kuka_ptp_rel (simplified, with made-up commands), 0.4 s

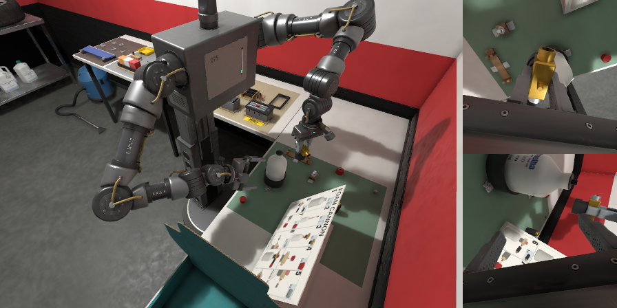R joints 26 54 -70 130 -12 -19 -64, 372 -93 192, 36 83 -44, -13 51 85, 110. L joints 110 8 -124 111 -54 9 -15, 454 87 253, -2 0 -100, -43 -90 1, 26. Torso joints 920. Base. Camera 681 -568 907, -47 49 -73, 74 68 -1

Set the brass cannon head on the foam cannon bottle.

R: PTP_REL {A1 -8.52, A2 -6.65, A3 -3.12, A4 -6.56, A5 13.42, A6 4.49, A7 -41.65}
L: PTP_REL {A1 5.49, A2 -3.00, A3 3.81, A4 9.74, A5 0.56, A6 -0.17, A7 -16.00}
L: GRIP(0.3)
